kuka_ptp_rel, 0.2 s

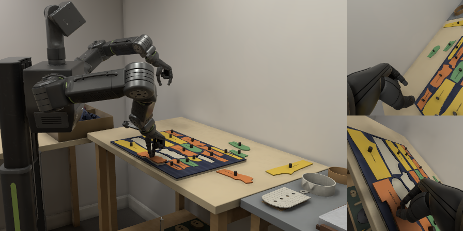R joints 105 21 -128 122 40 -35 76, 401 29 886, -1 0 -100, 57 82 0, 4, tips 12 24 105, 14 45 106, 5 36 61, -8 34 54, -18 33 49. L joints 145 74 -126 125 78 -81 66, 458 320 1121, 0 0 -100, -96 -30 0, 16, tips 12 -20 104, 12 -59 106, 6 -37 63, -8 -34 55, -18 -33 50. Torso joints 714. Base. Camera 404 -1548 1432, 5 97 -24, 100 -5 0

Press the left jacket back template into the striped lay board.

R: PTP_REL {A1 -0.65, A2 0.42, A3 0.28, A4 -0.22, A5 -0.21, A6 0.07, A7 0.62}
R: GRIP(0.0)
L: GRIP(15.6)
